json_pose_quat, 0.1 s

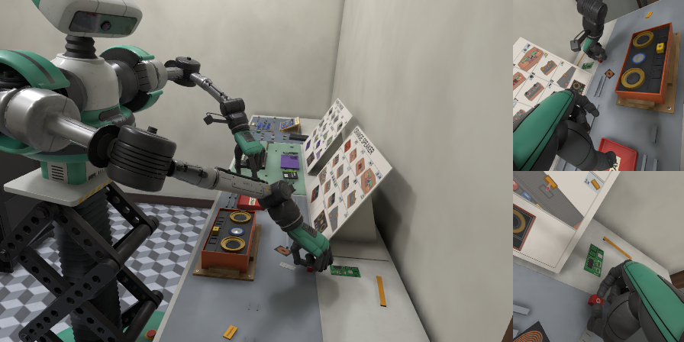R 630 -46 808, 1 0 -100, 100 -9 1, 3, tips 18 33 106, 19 58 108, 7 43 73, -10 41 65, -21 39 59. L 404 212 930, 0 0 -100, -77 64 0, 41, tips 15 -9 125, 15 -85 126, 6 -43 74, -10 -40 66, -21 -39 60. Base. Camera 598 -772 1347, -15 92 -37, 98 18 5
{"right": {"position": [0.630, -0.046, 0.808], "rotation": [0.003, 0.738, 0.675, 0.002], "gripper": 0.003, "thumb": [0.018, 0.033, 0.106], "index": [0.019, 0.058, 0.108], "middle": [0.007, 0.043, 0.073], "ring": [-0.010, 0.041, 0.065], "little": [-0.021, 0.039, 0.059]}, "left": {"position": [0.404, 0.212, 0.930], "rotation": [0.001, 0.423, -0.906, 0.002], "gripper": 0.041, "thumb": [0.015, -0.009, 0.125], "index": [0.015, -0.085, 0.126], "middle": [0.006, -0.043, 0.074], "ring": [-0.010, -0.040, 0.066], "little": [-0.021, -0.039, 0.060]}, "base": [0.000, 0.000, 0.000]}

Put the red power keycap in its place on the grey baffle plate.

{"right": {"position": [0.630, -0.046, 0.812], "gripper": 0.000, "thumb": [0.018, 0.038, 0.105], "index": [0.019, 0.054, 0.106], "middle": [0.007, 0.043, 0.070], "ring": [-0.010, 0.041, 0.062], "little": [-0.020, 0.040, 0.056]}, "left": {"gripper": 0.040, "index": [0.015, -0.086, 0.126], "little": [-0.021, -0.039, 0.059]}}
